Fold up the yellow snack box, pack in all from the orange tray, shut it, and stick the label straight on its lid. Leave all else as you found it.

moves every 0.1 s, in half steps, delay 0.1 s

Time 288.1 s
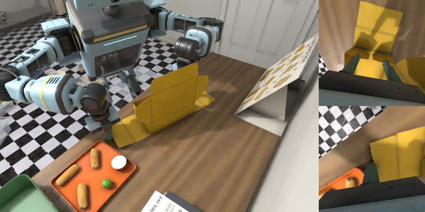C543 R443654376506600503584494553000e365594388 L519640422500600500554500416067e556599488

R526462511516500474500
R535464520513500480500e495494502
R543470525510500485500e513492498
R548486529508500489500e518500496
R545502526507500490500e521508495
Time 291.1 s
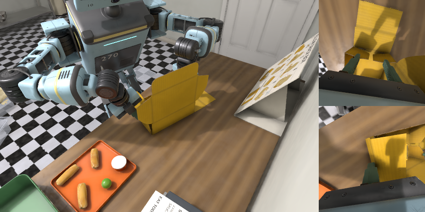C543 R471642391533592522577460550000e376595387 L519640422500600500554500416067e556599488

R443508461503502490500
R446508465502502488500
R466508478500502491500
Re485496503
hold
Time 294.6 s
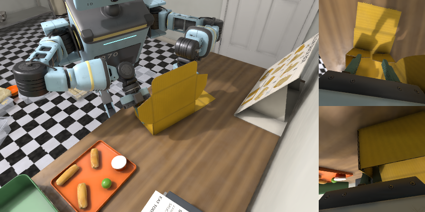C543 R478649389537576446583500556006e390591387 L520641422500600500553500415060e557599489

R501552498
R501546498
hold
hold
hold
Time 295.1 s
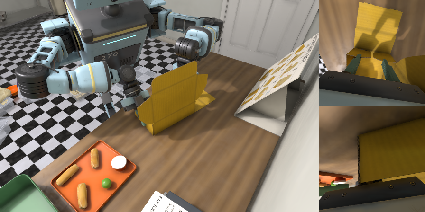C543 R478652389536577447583500555007e390593387 L520641423500600500553500415060e557599489

R502520496 L506484510500496500500
R502508496 L515466524500486500487
R502504496 L533468544500462500500
L549486562500440500481
R503504499498500499500 L558500562500430500500e535496570
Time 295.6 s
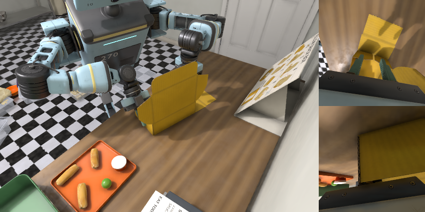C543 R478652389535577447584500555006e391593387 L525635430500600500570500428041e560597494

L557506550502430501489e529496565
L551510536502430501500
L548514525500428500489
L549516519501428498500
L548518516503428499487
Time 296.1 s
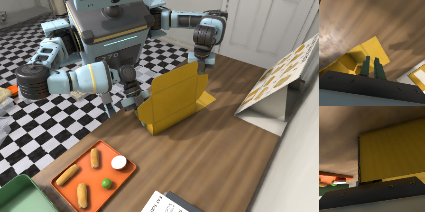C543 R478652389535577447583500555006e390593387 L540637441500600500599500489014e567598510

L545520517502430501500
L544526516500430500500e508504536
L539546511498438499500
L535568507500450500500
L522564505500472500500
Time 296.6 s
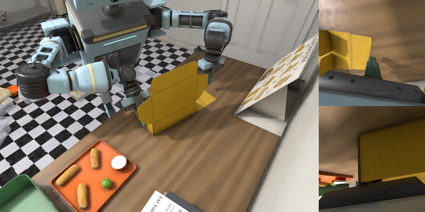C543 R478652389535577447583500555006e391593387 L552647445500600500587500550000e569600519

L506544501500492500500
L498532499
L498526499
L500516500
hold
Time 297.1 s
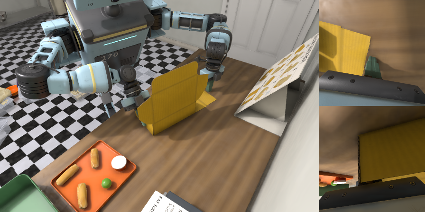C543 R478652389535577447584500555006e391593387 L553656446500600500582500557000e570605521

hold
L495506493
L491502486
L490502486
L494500490
L497486496
